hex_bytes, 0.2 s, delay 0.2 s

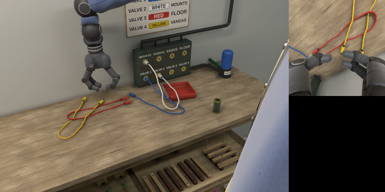R -195 566 1009, 6 100 3, -98 6 19, 25, tips 0 -25 159, 15 23 160, -15 23 160. Camera 650, -1 52 86, 100 3 0

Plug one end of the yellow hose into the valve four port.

7E783188E7FD80582FD5A800800800800800800800800800
